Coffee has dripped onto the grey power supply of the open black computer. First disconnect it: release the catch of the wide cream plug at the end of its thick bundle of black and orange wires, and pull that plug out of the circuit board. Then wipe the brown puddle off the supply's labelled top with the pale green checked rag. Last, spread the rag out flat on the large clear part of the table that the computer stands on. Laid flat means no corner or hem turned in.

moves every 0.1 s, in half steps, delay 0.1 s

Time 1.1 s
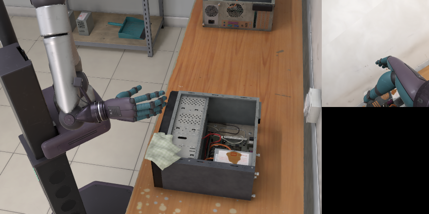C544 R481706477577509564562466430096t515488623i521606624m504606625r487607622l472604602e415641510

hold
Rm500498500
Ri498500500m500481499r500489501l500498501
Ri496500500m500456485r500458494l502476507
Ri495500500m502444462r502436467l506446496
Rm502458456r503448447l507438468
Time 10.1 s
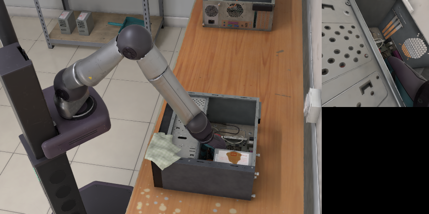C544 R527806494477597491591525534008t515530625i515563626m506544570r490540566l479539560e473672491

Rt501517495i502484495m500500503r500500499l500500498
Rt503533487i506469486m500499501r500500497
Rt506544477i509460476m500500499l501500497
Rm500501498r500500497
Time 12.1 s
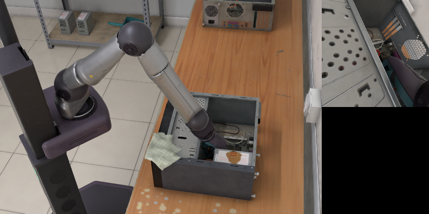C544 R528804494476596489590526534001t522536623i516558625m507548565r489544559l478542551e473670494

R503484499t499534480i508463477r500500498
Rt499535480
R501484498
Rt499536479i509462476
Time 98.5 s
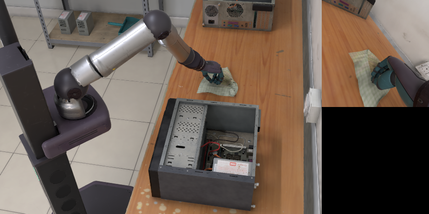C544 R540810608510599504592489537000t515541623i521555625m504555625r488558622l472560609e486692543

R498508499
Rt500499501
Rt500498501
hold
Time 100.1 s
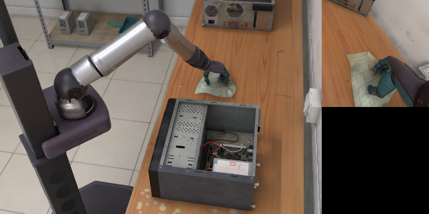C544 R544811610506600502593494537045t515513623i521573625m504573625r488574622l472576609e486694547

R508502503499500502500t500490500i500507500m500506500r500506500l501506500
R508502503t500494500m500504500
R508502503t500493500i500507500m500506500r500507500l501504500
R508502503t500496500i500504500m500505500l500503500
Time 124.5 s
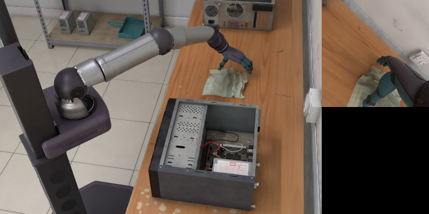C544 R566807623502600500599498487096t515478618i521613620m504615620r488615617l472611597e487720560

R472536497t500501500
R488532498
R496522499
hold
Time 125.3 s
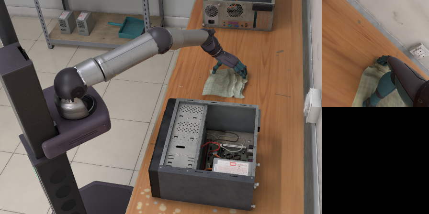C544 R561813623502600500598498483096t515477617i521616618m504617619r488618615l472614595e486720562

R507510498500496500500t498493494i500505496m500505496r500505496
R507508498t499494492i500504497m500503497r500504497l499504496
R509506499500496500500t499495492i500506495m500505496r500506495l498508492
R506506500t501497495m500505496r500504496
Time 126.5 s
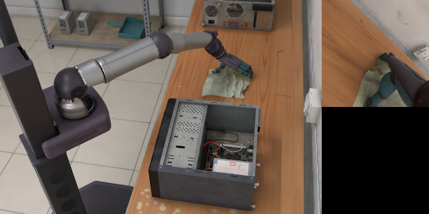C544 R564816624501600500599499486096t515463606i521630607m504631608r487631605l470624584e486726562

R499484497m500499501
R494466498501498498500
R478448497503494497500
R460446495504490495500e498408480
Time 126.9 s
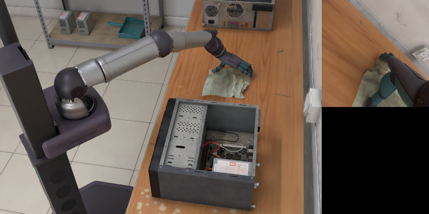C544 R564813624501600500599499487096t515464606i521630607m504630608r487631605l470624584e486724562

R462460493504492495500
hold
hold
hold
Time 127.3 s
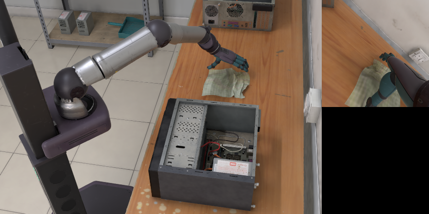C544 R559807623504600502600496491096t515464606i521630607m504630609r487631605l470624584e486711559

hold
hold
hold
hold
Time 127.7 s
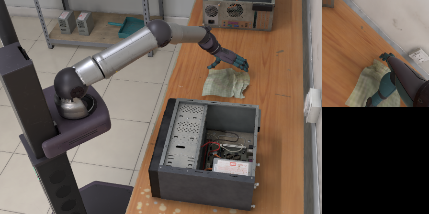C544 R559807623504600502600497491096t515464606i521630607m504630609r487631605l470624584e486711559

hold
hold
hold
hold
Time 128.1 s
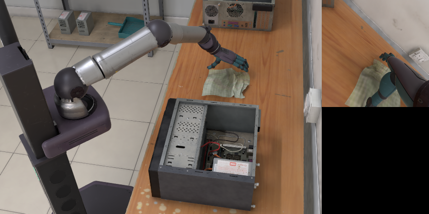C544 R559807623504600502600497491096t515464606i521630607m504630609r487631605l470624584e486711559

hold
R496498499t500504504i500493505m500494505r500493506l502494506
R482502496503496497500t500512510i500487510m500487510r500487510l502489511
R470506496506494496500i500488510m500487510r500487510l502489511
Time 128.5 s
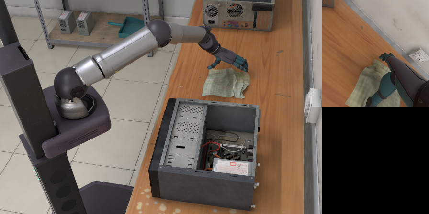C544 R559807623504600502600497491096t515465608i521626610m504627611r487628608l471621589e486711559

R470516494t500510507i500489508m500488509r500487509l500488510
R482524496503496499500t500506504i500488508m500488508r500487508l500487509
R492522497t500504502i500487507m500488506r500487506l500486509
Rt500504502i500486505m500487503r500487503
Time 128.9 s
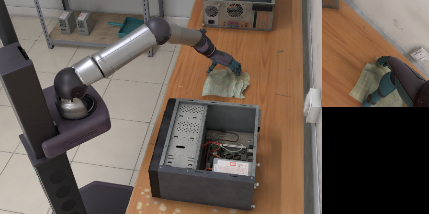C544 R555811623505600504600495494096t515478618i521612621m504611623r488611620l472604603e485708559

Rt500505503i500486503m500487501r500488501l501491504
Rt500508504m500487500r500488500l500488503
Rt500508504i500487500m500487500r500488500l500488502
Rt500512503i500488500m500488500r500488500l500496500
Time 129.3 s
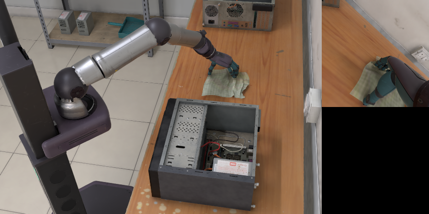C544 R555812623505600504600495494096t515485622i521596626m504595625r488595622l473587610e485709559

R503498499t500512502i500489499m500489500r500490500
R505500498i500495500m500495500r500495500l500502499
R510502497499500502500t500515501i500501500m499500500r500501500l500503500
R510502497t500511502i500495500m500498500r500494500l500494500
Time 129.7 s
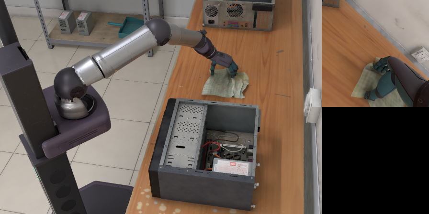C544 R555811623505600504600495494074t515495624i521584625m504584625r488584622l473586609e485709559

R512502496i500496500m500498500r500495500l500495500
R510502497t500504500i500499500m500501500r500499500l500499500
R511502498502500501500t500500499i500510500m500508500r500511500l499511499
R510504497t500498499i500512500m500510500r500513500l500513498
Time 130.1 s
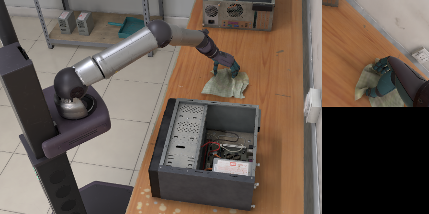C544 R557811623504600504600497494065t515503625i521582625m504584625r488582622l473583609e486711558

R510502497t501494500i500513500m500511500r500513500l500511497
R510502495500500500500t501495500
R511502498t501492500i500507500m500510500r500508500l500506497
R510502497t501493499m500506500
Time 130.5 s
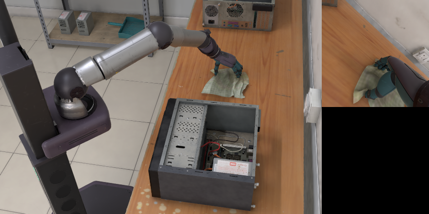C544 R559811623503600504600497494084t515497624i521596625m504596625r488596622l472597606e487712558

R510502497500500500500t500491498i500504500m500509500r500507500l500506497
R510504497t500493498i500504500m500507500
R510504497t500491497i500507498m500510499r500507499l500505497
R510504497t500496499m500509499l499504497
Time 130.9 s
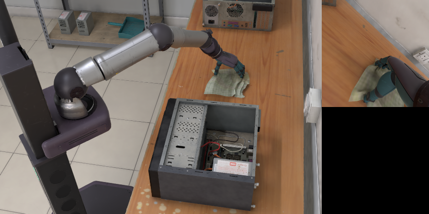C544 R561812623503600504600497494096t515487622i521603625m504604625r487604622l472602604e487714558

R511506498t500497499i500507497m500511497r500507497l500504497
R511506498t500499499m500508497
R510506497t500496496i500507496m500510494r500507496l499511493
R510506497t500497496m501507495
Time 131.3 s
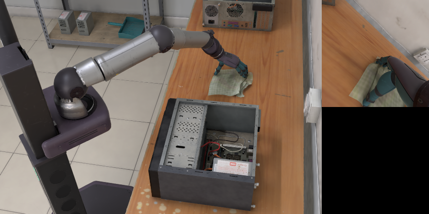C544 R562812623503600504600497494096t515481620i521610622m504614623r487611619l473603603e487716558

R510506497t499495496i500507495m501509493r500507496l499508494
R509506499t498491494m500504496l500504496
R511506498t499494495i500506495r500506496l500505496
R509506499500500500500t500492493i500505496r500505496
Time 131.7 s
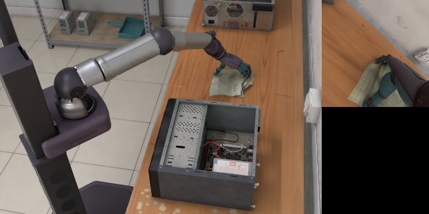C544 R564814622502600504600498494096t514472614i521617617m504623616r487619615l473611598e488718558

R510506497t501495496i500507494m500503496r500507494l498508493
R510506497t501498499i500506496m500504496
R511508498t501497497i500507494m500508492r500507494l498508492
R511506498l498506493
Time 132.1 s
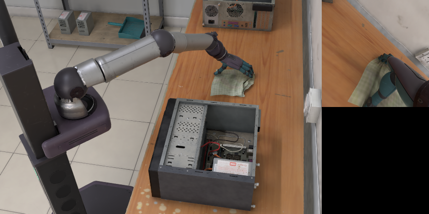C544 R566815622502600504600498494096t515467610i521624612m504625612r487625609l471618591e488721558

R507506498m500502497
R503502499502500501500m500499501
R501500498
hold
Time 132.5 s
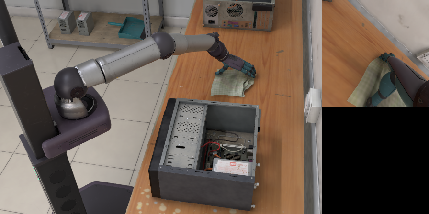C544 R567816623502600504600498494096t515464606i521628608m504630608r487630605l470622587e488723558

hold
Rt500501501
R499490497
R499472497
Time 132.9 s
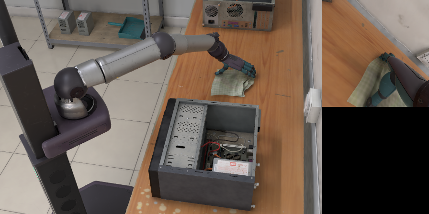C544 R568816622502600505600498494096t515464606i521628608m504629609r487630605l470623586e488723558

R498454487500502500500
R498444468498504499500
R497442442496508499500t500507507i500490509m500489510r500488510l502489511
R497444423497512497500t500512509
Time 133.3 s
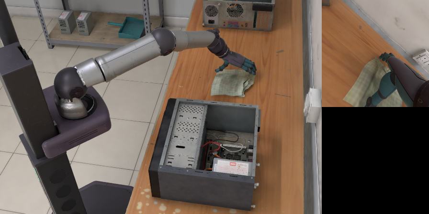C544 R567810621502600504600498494096t515465607i521628608m504629609r487630605l470623586e489718556

R494444411497514497500t500511509i500489509m500488509r500487510l502488510
R494446407496514499500t500509505i500487508m500486508r500486508l501489508
R494444405494514498500t500505503i500487508m500487507r500486506l500490506
R496446406494514498500t500504502i500488507m500488505r500487504l500491506e487428458
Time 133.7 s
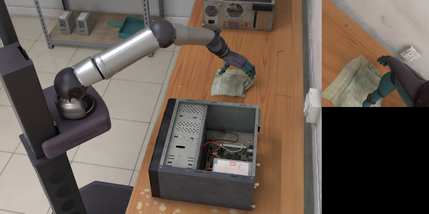C544 R567801607504600502599496486096t515476617i521616618m504615620r487615617l472609599e489704548

R497454423t500503502i500487504m500488502r500489502l500492504
R498472451496506499500t500506503i500488502m500489500r500488501l500496503
Rt500508504i500493500m500489500r500494500l500496502
Rt500512504i500495500m500495500r500495500l500499501
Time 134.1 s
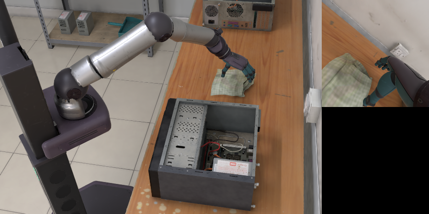C544 R567793594505600500598495480096t515482620i521598626m504599625r487598622l472598605e487693542

Rt500511503i500496500m500497500r500498500
Rt500509502r500498500l500498501
Rt500507501m500499500l500497501
Rt500506500
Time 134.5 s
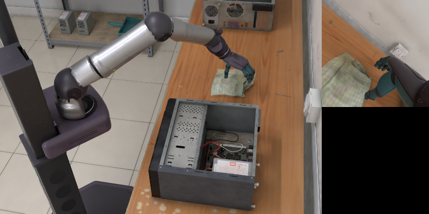C544 R567793593505600499598494480082t515496624i521593625m504593625r487593622l472596607e487693542

hold
R500512506502506501500t500504500i500498500m500499500r500501500l500501500
R503536522503516503500t499500500i500501500m500501500l501500500
R506562538505524504500t500499500l501500500
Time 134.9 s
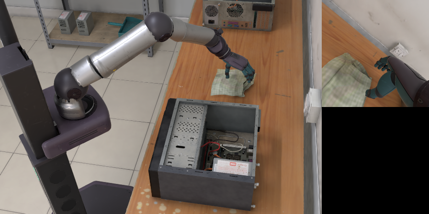C544 R567794594505600499597495478075t515501624i521591625m504592625r487594622l472595607e487693542

R509574548507528504500
R508564539505524504500l500501500
R503538522
R499514508502506501500
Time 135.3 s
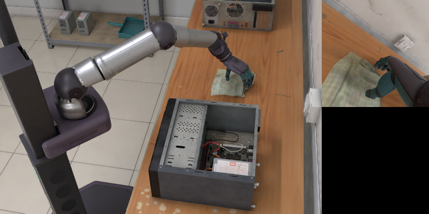C544 R568805600502600501594498465078t515500624i521593625m504594625r487594622l473595607e489707550

hold
hold
hold
hold
